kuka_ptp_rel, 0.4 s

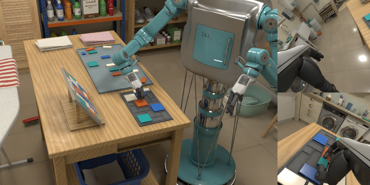R joints 21 36 -22 89 77 -77 -40, 405 -216 872, -27 16 -95, 50 86 0, 11, tips 17 28 107, 17 64 108, 6 45 63. L joints 5 28 -5 144 20 -104 26, 361 252 1006, -3 0 -100, -100 0 3, 96, tips 15 12 123, 21 -106 124, 4 -106 125. Torso joints 390. Base. Camera 1524 619 1782, -67 -51 -54, -62 78 3

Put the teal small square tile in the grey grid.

R: PTP_REL {A1 -0.05, A2 -0.16, A3 -0.33, A4 -0.47, A5 -0.82, A6 0.56, A7 -0.46}
R: GRIP(0.0)
